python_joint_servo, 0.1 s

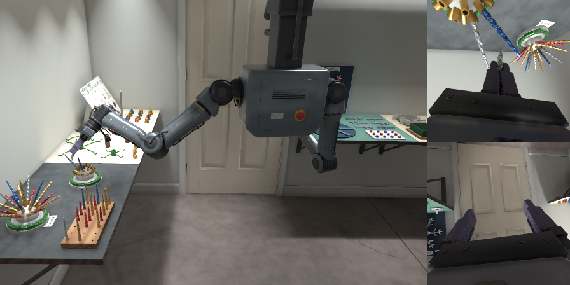R joints -6 5 -9 126 -3 -68 4, 521 -183 912, 77 10 -63, -16 99 -3, 94. L joints -18 48 59 82 -47 -94 84, 165 874 944, -37 63 -68, -93 -18 33, 10. Torso joints 388. Base. Camera -1327 516 1594, 91 -17 -39, -17 -99 3
right.servo_j([-0.098, 0.079, -0.151, 2.198, -0.045, -1.195, 0.065])
right.gripper.move(0.094)
left.servo_j([-0.309, 0.832, 1.022, 1.427, -0.812, -1.642, 1.473])
left.gripper.move(0.010)
torso.move(0.388)
base.move(0.000, 0.000, 0.000)

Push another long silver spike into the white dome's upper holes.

right.servo_j([-0.098, 0.075, -0.147, 2.200, -0.051, -1.198, 0.065])
left.servo_j([-0.054, 0.896, 0.852, 1.249, -0.866, -1.734, 1.492])
left.gripper.move(0.000)
torso.move(0.387)
